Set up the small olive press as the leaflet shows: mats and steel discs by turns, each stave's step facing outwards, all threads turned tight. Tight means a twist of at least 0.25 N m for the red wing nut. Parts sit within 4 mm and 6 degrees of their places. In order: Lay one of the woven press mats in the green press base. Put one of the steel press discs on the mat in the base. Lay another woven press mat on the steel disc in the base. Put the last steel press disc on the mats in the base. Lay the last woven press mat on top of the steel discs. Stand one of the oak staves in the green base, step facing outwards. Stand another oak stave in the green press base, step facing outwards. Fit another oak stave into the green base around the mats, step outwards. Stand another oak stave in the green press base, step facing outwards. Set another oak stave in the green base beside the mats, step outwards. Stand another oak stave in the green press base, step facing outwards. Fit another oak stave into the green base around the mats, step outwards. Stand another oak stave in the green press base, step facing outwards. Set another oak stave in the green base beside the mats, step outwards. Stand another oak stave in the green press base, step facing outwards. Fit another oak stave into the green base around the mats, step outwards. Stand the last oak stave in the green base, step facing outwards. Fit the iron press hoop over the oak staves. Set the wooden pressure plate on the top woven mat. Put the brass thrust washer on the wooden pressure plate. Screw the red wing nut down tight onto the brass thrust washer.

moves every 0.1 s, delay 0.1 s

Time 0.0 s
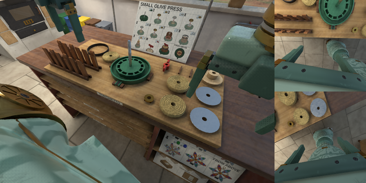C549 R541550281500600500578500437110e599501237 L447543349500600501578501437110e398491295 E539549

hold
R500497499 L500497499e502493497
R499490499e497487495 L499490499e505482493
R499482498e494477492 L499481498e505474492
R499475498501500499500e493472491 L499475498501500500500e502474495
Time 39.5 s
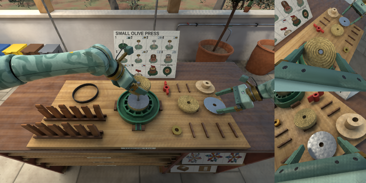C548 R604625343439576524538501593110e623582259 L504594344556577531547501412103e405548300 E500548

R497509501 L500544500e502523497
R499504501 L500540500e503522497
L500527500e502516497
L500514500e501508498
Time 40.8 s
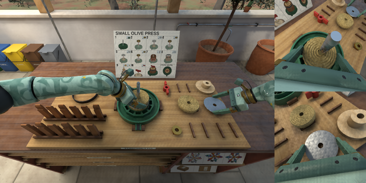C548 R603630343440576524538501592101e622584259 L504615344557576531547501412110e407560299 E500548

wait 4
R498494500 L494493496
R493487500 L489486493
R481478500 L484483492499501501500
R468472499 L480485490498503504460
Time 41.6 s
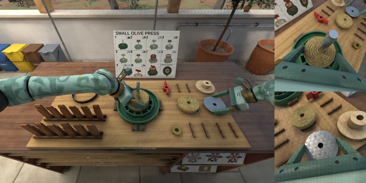C548 R602628343440576524538501592101e622583258 L501613343557576531547501412110e404558298 E500548

R455467499500501501500 L471485486495509512460
R447464500500502501500 L461484482491515521460
R444464500e497499508 L453485479490519526460
R442466499500501500500e494501513 L449489477491521528468
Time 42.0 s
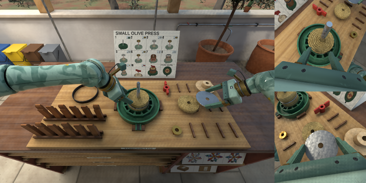C548 R585615343441576525540501592101e624581258 L489606338546587520536502407058e399548297 E500548

R441468499500502501500 L448492478493521529500
R440468499500502501500 L449492481495519528500
R440468499501502501500 L457493485497514521500
R440468499501502500500 L466494488499509513500
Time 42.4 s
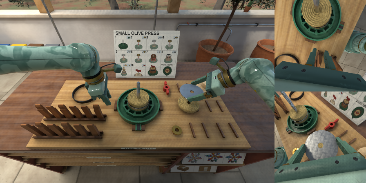C548 R560601343441576527542501591101e621581265 L469602329512599502508501400026e398535296 E500548

R441468499500502500500e475498534 L476496491499504506500
R441468499500502501500 L485498494
R440474500500502501500 L492499497500500501500
R439481500 L496500499
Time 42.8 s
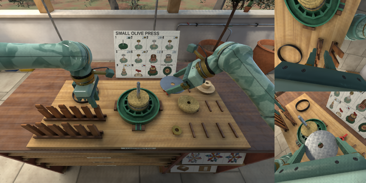C548 R535589343442576529545501589101e611580279 L458600325500600500500500400026e394532293 E500548

R441487500500501500500e460499531
R446492500
R457495500
R470497500
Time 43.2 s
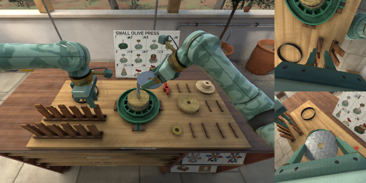C548 R510583343443577530547500588101e594577293 L457600325500600500500500400026e393531292 E500548

R483501499
R492503500
R497504499
R500502499
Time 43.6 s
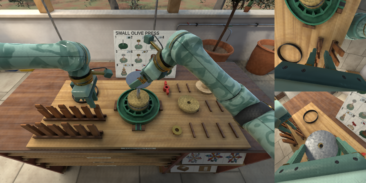C548 R501583343443577530547501588101e587577296 L457600325500600500500500400026e393531292 E500548

hold
hold
hold
R501503500501500501500
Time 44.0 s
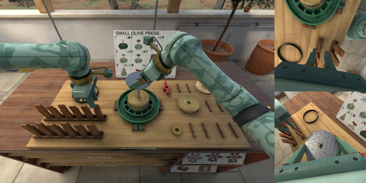C548 R501584343443577530547501588101e587578296 L457600325500600500500500400026e393531292 E500548

R501507499
R501510499
R501511499
R500516499
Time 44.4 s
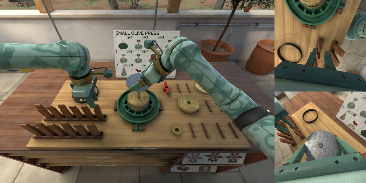C548 R501587343442576530547500588101e588580294 L457600325500600500500500400026e393531292 E500548

R500521499
R501529499e497519486
R501537499
R501540499
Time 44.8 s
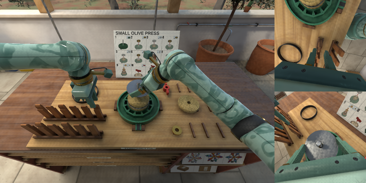C548 R501596343442576530547500589101e587586290 L457600325500600500500500400026e393532292 E500548

R501535499
R500524499
R500513499500501499510
hold
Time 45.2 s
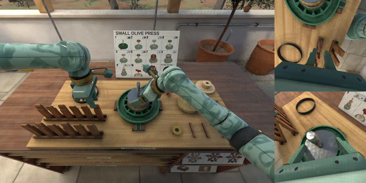C548 R501611343442575531547500588103e587594284 L457600325500600500500500400026e393532292 E500548

R500502499
hold
hold
hold
R505492497
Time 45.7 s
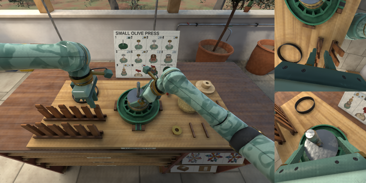C548 R501612343443576531547500588110e587594283 L457600325500600500500500400026e393532293 E500548

R511486494
R517487493
R523492493500499500500
R537495492500498500500
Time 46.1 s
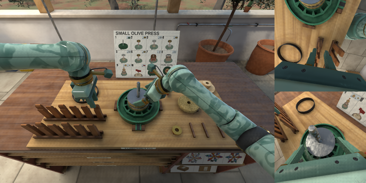C548 R507608341443576531547500588110e591592283 L457600325500600500500500400026e393532293 E500548

R552497492500498501500e540493477
R561502495500497500500e543492472
R564508499499496500500e539490471
R564510504499496500500
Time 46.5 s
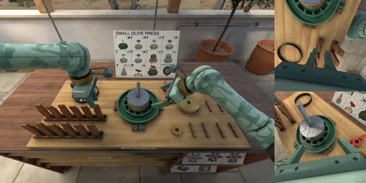C548 R528607339442576529544500590110e606589274 L457600325500600500500500400026e393532293 E500548

R563511506499497500500
R563510506500497500500
R560509505500497500500
R551507505
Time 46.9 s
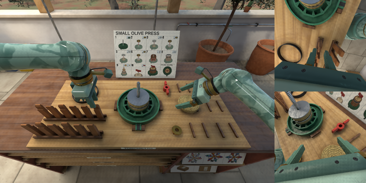C548 R555612341440576525539501592110e619583264 L457600325500600500500500400026e393532292 E500548

R539506504
R526505502
R516503501
R508502501
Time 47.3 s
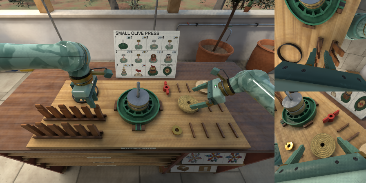C548 R570615342439576524539501592110e624580260 L457600325500600500500500400026e393532292 E500548

R504501500
hold
hold
hold
R499508499
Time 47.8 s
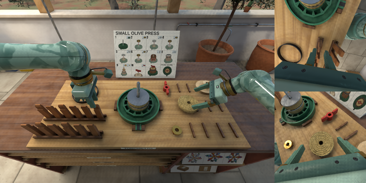C548 R572615343440576525539501592110e624580259 L457600325500600500500500400026e393532293 E500548

R499516499500499499500e494510498
R499520499
R500519499
R500518499
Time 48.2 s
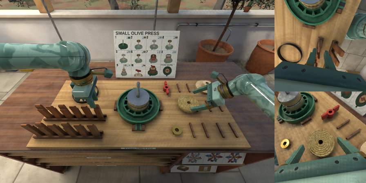C548 R572621343440576524538501593110e622583259 L457600325500600500500500400026e393532293 E500548

R498515500
R495509502
R491504503
R492502503
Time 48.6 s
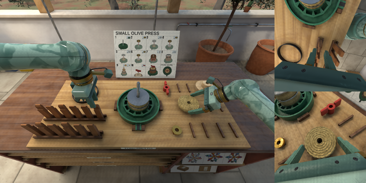C548 R571627343440576524538501593110e620586259 L457600325500600500500500400026e393532293 E500548

hold
R500501500
R500500500501500500460
R499500500500500500460
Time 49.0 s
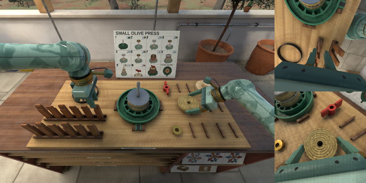C548 R569628344440576524538501593110e619586260 L457600325500600500500500400026e393532293 E500548

R499499500500500500490
R500499499500500500490
R500499499500500500490
hold
R500499500
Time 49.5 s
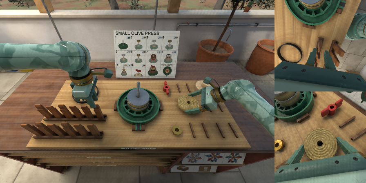C548 R569628344440576524538500593105e619587260 L457600325500600500500500400026e393532292 E500548

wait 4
R498494499
R495487499
R485478499
R473470499500501500500
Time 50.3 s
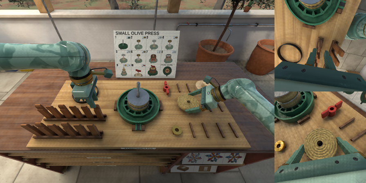C548 R568625344440576524538500593105e619586260 L457600325500600500500500400026e393532292 E500548

R462462499500502500500
R456457498500502500500
R453455497500502501500
R452453498501503501500
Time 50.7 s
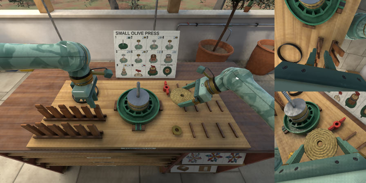C548 R553611343441577525540500592105e619583266 L457600325500600500500500400026e393532293 E500548

R453453498501503501500e482492531
R452453498500503501500
R450459499500503501500
R447465500500502501500
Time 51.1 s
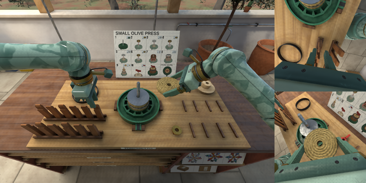C548 R536594342442576528544500590105e612578279 L457600325500600500500500400026e393532293 E500548

R447477500500502501500
R451488500
R460495499e469501518
R472499499e476503511
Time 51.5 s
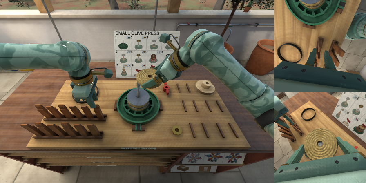C548 R511581342443576530547500588105e598574293 L457600325500600500500500400026e394532293 E500548

R483502499e485504505
R492504499
R498504499
R500502500
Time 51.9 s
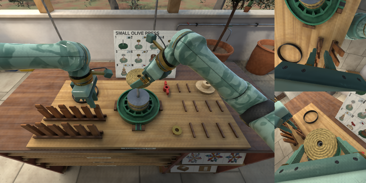C548 R503582342443576530547500588105e591575296 L457600325500600500500500400026e394531292 E500548

R500501500
hold
hold
hold
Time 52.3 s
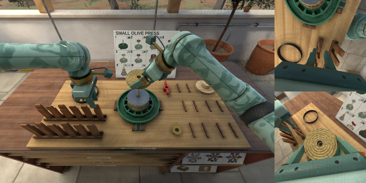C548 R503583342442576530547500588105e591576296 L457600325500600500500500400026e393532292 E500548

R500503499
R499506499500500499500
R499510499
R499512499
R500515499
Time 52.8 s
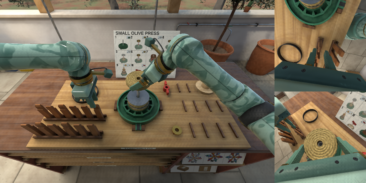C548 R502585342443576530547500588105e590577295 L457600325500600500500500400026e393532292 E500548

R500519500 L500501499
R501529500 L500508500
R500537499 L500515501
R501539499 L500517501
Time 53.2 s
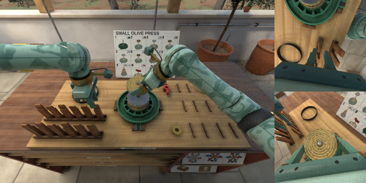C548 R502594342443576530547500588105e591582292 L457602325500600501500501400026e393532293 E500548

R500534499 L500515500
R500523499 L500510499
R500512499e497509493 L500505499
hold
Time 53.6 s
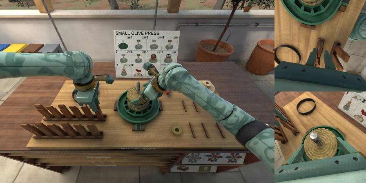C548 R502608342443576530547500588105e590589286 L457608325500600500500500400026e394536293 E500548

hold
hold
R501501500500500500510 L500500500500500500474
hold
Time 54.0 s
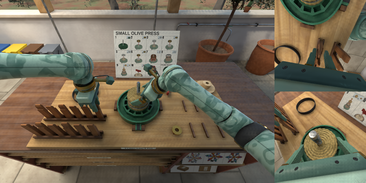C548 R502609342443576530547500588105e590590285 L457608325500600500500500400026e394536293 E500548

hold
hold
R500499499
hold
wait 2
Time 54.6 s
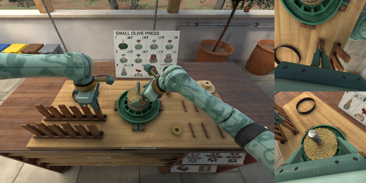C548 R502609342443576530547500588110e590591285 L457609326500600500500500400008e394537293 E500548

R506491496 L500489499
R515482493 L501479499
R529479495500501500500 L506479499
R542483501500504500500 L514486499500499500500
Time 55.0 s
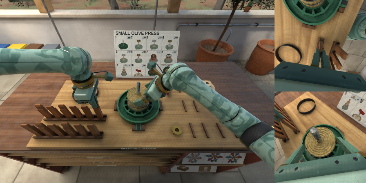C548 R507605341443576530547500588110e593589285 L457603325500600501500501400008e394534293 E500548

R554491508500508500500 L529489499500492500500
R562498514500512500465 L544488498500483500500
R565503519500515500500e531493476 L555486497500473500500
R564506522500516500500 L560486495500467500500
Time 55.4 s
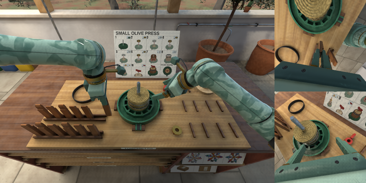C548 R530602345447576538559500581086e608584278 L471598325500600501517501402008e403529298 E500548

R562508525500516500500 L561488495500465500500
R563510526500516500500 L560489495500465500500
R563510526500516500500 L560492498500465499500
R563509525500516499500 L558495503501467499500
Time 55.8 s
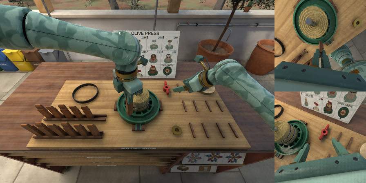C548 R557606356457576549576501565075e617581270 L497593323499600501563501422008e426520305 E500548

R563508525500517499500 L548500513501473499500
R563508525500516500500 L535504523500481499500
R561508524500514500500e502499499 L521508526500490499500
R557508522500511500500 L510509524
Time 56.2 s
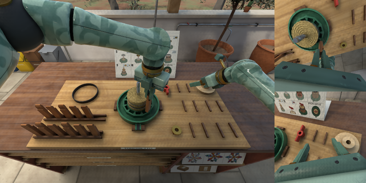C548 R583610367469577557589501546075e621578267 L515594329500600500586500449008e448519307 E500548

R548507518500507499500 L503508517
R537504514501503499500 L500507509
R524503509 L499505503
R515502506
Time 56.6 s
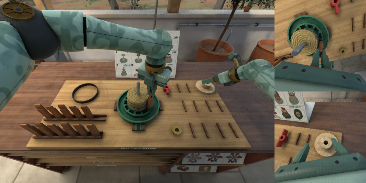C548 R602613374474577559592501539075e621577269 L517597335500600501586501450008e452524307 E500548

R507501503 L500501500
R503501501 L500500500500499500500
hold
R499499500
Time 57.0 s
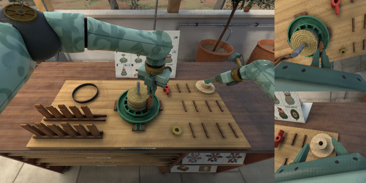C548 R606613375475576559592501539075e620577270 L517598336500600501587501450008e453524307 E500548

R499499500
hold
hold
L499500499500501500500
L498501499
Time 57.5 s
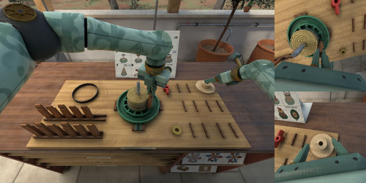C548 R606613375475576559592501539075e620577270 L517598336500600501587501450008e453524307 E500548

L499503500
L499504500
L500504499
L500503499
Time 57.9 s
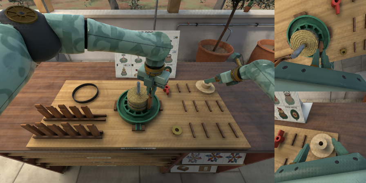C548 R605613375475576559592501539075e620577270 L517599336500600501586501450008e452525307 E500548

L500503500
L499504500
hold
hold
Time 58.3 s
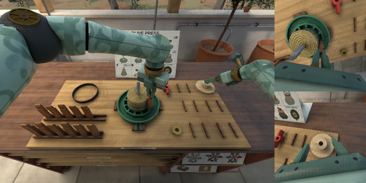C548 R605613375475576559592501539075e620577270 L517601336500600501586501450008e452526308 E500548

L500499499
hold
L500500499
L500505499
L500509499e503502500
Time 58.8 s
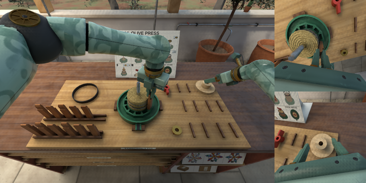C548 R605613375475576559592501539075e620577270 L517601336500600501586501450008e452526308 E500548

L500509499
L500505500500500500512
L499503500
hold
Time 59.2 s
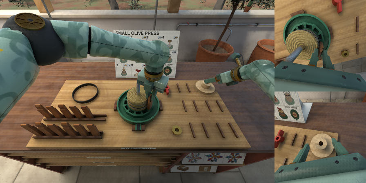C548 R605613375475576559592501539075e620577270 L517605336500600501586501450020e453527308 E500548

hold
L500498499
L500490499
L499482499
L496482497
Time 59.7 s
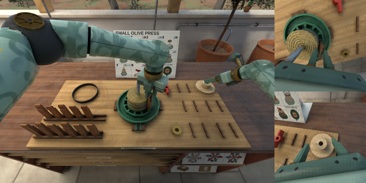C548 R605613375475576559592501539075e620577270 L516603336500600501586501450020e453527308 E500548

L491486493500502500500
L480486485500507500500
L468484478500514500500
L457486473500523500500
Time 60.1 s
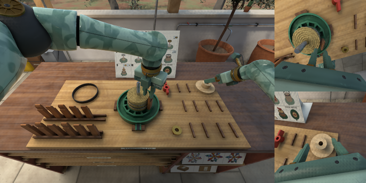C548 R605613375475576559592501539075e620577270 L512597332500600501584501446020e447521307 E500548

L450491470499530501506
L447500470499534501500
L446508472499534501500
L446511473499534501500
